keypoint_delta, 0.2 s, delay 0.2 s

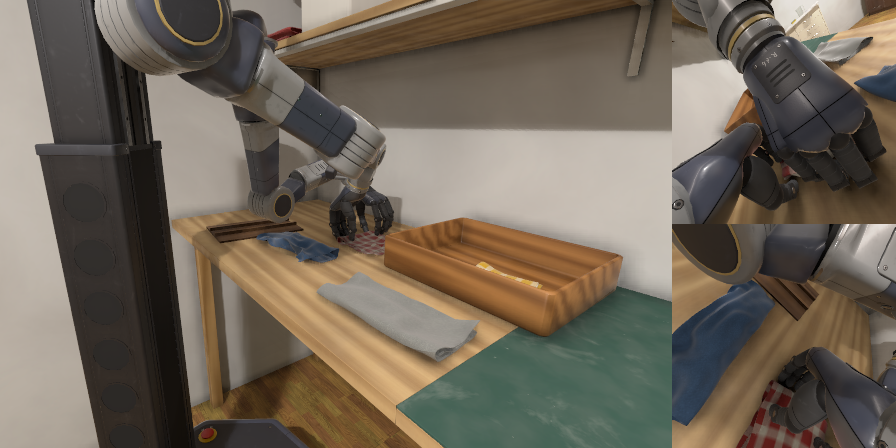R 27 289 931, 13 98 -17, -60 21 77, 34, tips 15 22 124, 21 71 126, 4 71 125, -13 72 122, -27 74 110. L 106 289 982, 13 98 -17, -60 21 77, 34, tips 15 -22 124, 21 -71 125, 4 -72 125, -13 -72 121, -28 -74 109. Base. Camera 1070, 0 27 96, 100 -1 0

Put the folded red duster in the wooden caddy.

R505499494486508517496499505t500505499i500496499m500499500r500498500l500498500 L504500494496499507488507517t500497500i500502500m500501500r500506500l500505500 B500500500
